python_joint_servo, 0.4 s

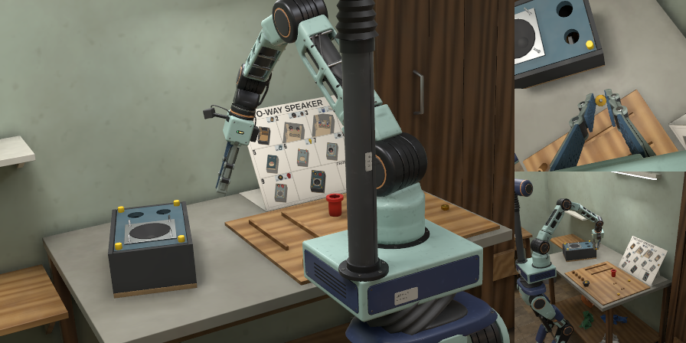R joints -15 37 -16 91 36 52 -92, 599 127 158, 11 32 -94, 95 -31 0, 21. Torso joints 355. Base. Camera -1165 812 796, 87 -39 -31, -43 -90 -7
arm.servo_j([-0.265, 0.641, -0.278, 1.583, 0.636, 0.907, -1.600])
arm.gripper.move(0.021)
torso.move(0.355)
base.move(0.000, 0.000, 0.000)

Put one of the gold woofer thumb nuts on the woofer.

arm.servo_j([-0.381, 0.706, -0.206, 1.402, 0.560, 1.053, -1.712])
arm.gripper.move(0.009)
